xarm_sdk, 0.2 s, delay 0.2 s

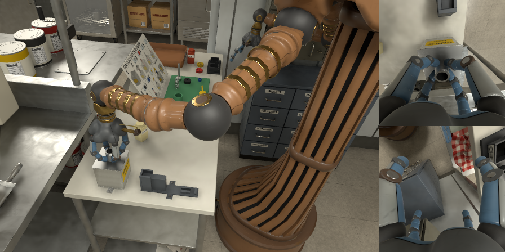R 459 -486 99, 10 0 -100, 73 -68 7, 195, tips 0 -110 179, 109 0 179, 0 109 179, -109 0 179. L 539 655 139, 2 6 -100, -91 41 1, 27, tips 0 20 178, 21 0 177, -1 -26 178, -25 0 179. Base. Camera -80 1125 926, 39 -65 -65, -84 -54 4
right.set_servo_cartesian([458.9, -486.2, 99.4, 176.1, -4.0, 46.9])
right.set_gripper_position(850)
right.move_thumb(0.0, -109.6, 178.9)
right.move_index(109.4, 0.0, 179.0)
right.move_middle(0.0, 109.4, 179.0)
right.move_ring(-109.4, 0.0, 179.0)
left.set_servo_cartesian([539.4, 654.9, 138.5, 179.6, 3.7, -114.5])
left.set_gripper_position(117)
left.move_thumb(0.0, 20.5, 178.2)
left.move_index(21.2, -0.4, 177.4)
left.move_middle(-1.2, -26.0, 178.3)
left.move_ring(-25.3, 0.2, 178.9)
base.move(0.0, 0.0, 0.0)

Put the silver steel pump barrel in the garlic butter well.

right.set_servo_cartesian([458.6, -487.2, 99.1, 176.1, -4.0, 46.9])
left.set_servo_cartesian([540.3, 655.7, 135.6, 180.1, -0.1, -114.5])
left.set_gripper_position(53)
left.move_thumb(-1.0, -4.7, 162.1)
left.move_index(-12.7, -0.4, 154.4)
left.move_middle(-2.1, 12.7, 151.5)
left.move_ring(14.3, -0.7, 151.7)
base.move(-0.1, -0.1, 0.0)
